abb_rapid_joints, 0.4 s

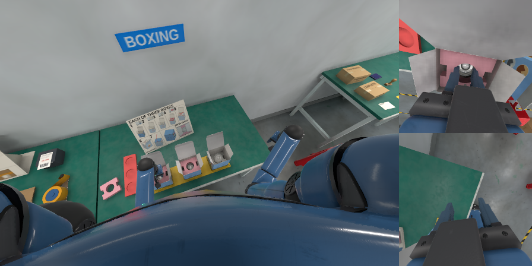R joints 43 3 110 0 -98 7, 384 -502 257, 18 -17 -97, -77 -64 -3, 60. L joints 2 -20 111 0 -91 10, 312 222 137, 0 0 -100, 21 -98 0, 29. Torso joints 831. Base. Camera 97 -8 991, 50 -6 -87, -12 -99 0
T_ROB_R: MoveAbsJ [43.4,2.8,109.9,0.0,-98.2,7.3], vmax, fine, tool0;
T_ROB_R: g_MoveTo 59.7;
T_ROB_L: MoveAbsJ [1.9,-19.5,110.7,0.2,-91.3,10.2], vmax, fine, tool0;
T_ROB_L: g_MoveTo 29.5;
Set_torso [831.3];
Set_base [0.0,0.0,0.0];

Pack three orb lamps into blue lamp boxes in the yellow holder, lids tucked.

T_ROB_L: MoveAbsJ [1.9,-19.3,109.2,0.2,-89.9,10.2], vmax, fine, tool0;
T_ROB_L: g_MoveTo 22.5;
Set_base [0.0,0.1,0.0];
